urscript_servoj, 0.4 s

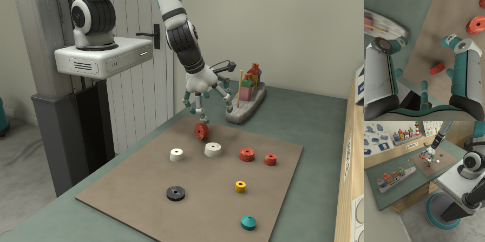R joints 14 22 132 61 30 59, 496 6 941, 26 38 -89, -55 -70 -46, 116, tips 0 -66 147, 62 -20 147, 39 54 147, -39 54 147, -63 -20 147. Torso joints 729. Base. Camera 742 -788 1292, -36 82 -44, 91 41 1
servoj([0.2392, 0.3756, 2.3078, 1.0593, 0.5165, 1.0342])
rq_move(68)
set_thumb([0.000, -0.066, 0.147])
set_index([0.062, -0.020, 0.147])
set_middle([0.039, 0.054, 0.147])
set_ring([-0.039, 0.054, 0.147])
set_little([-0.063, -0.020, 0.147])
set_torso([0.729])
set_base([0.000, 0.000, 0.0000])

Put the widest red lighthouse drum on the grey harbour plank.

servoj([0.0667, 0.4080, 2.1985, 0.3519, 0.4677, 1.8582])
rq_move(67)
set_index([0.063, -0.020, 0.147])
set_base([0.000, 0.000, 0.0001])
